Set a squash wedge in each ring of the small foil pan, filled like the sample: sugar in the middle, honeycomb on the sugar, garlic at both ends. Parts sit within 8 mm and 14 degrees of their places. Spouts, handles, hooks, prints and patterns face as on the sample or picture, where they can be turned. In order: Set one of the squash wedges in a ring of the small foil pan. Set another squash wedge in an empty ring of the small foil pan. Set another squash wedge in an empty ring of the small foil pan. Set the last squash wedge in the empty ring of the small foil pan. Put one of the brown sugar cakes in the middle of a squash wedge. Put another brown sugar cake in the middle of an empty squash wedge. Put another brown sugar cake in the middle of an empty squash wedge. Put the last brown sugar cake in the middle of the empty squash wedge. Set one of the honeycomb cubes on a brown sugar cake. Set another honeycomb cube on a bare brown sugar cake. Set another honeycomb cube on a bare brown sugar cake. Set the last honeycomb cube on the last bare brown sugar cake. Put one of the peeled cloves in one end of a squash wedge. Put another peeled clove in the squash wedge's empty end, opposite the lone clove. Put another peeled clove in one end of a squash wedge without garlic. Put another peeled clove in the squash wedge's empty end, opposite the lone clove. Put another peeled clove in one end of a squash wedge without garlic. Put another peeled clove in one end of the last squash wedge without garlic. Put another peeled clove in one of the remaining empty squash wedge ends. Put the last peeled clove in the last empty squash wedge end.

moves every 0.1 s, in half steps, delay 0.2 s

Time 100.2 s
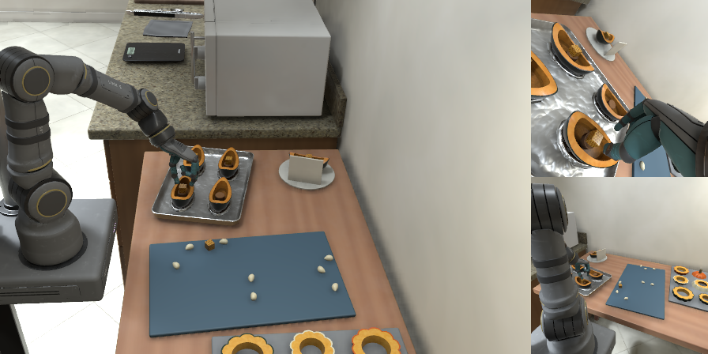C535 R461702530496599483598500479015t513520605i513558606m505536560e393614491

R532498416508538498500
R530500416508538496500
R530500416508538496500
R530500416508538494500
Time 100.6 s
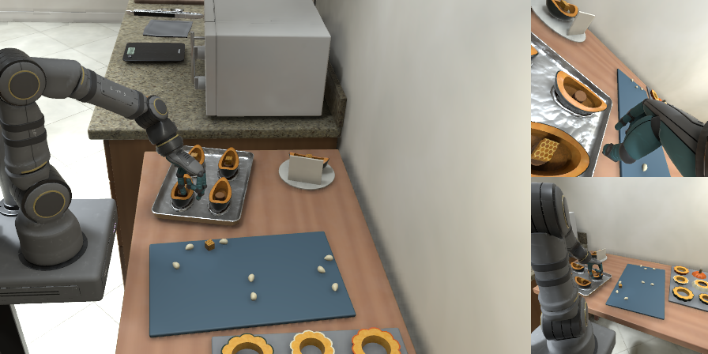C535 R467701515495599491590500456016t513519605i513560606m505536562e391614487

R532502418506538494500
R530504420506538494500
R526508426506534494500
R521512439504530496500
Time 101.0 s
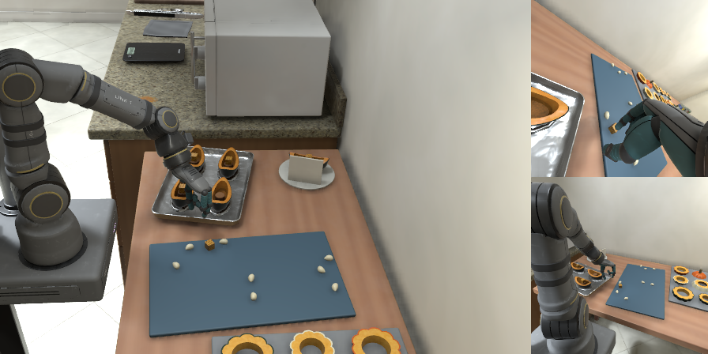C535 R472701500497600497576500435016t513519605i513560606m505536562e391614486

R514516457502522496500
R510516471502514498500
R505512484
R503508490
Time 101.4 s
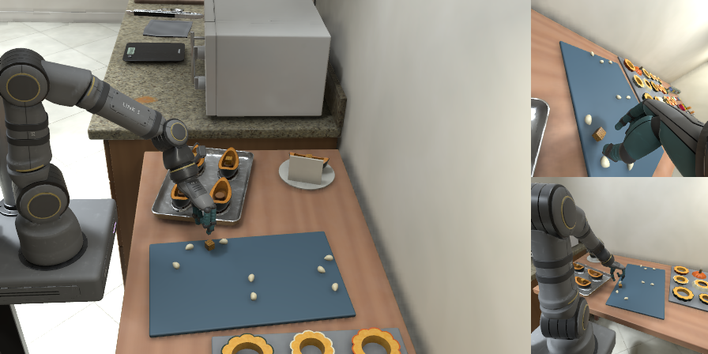C535 R476703490499600500563500423016t513519605i513560606m505536562e394614487

hold
hold
hold
R508514502500502500500
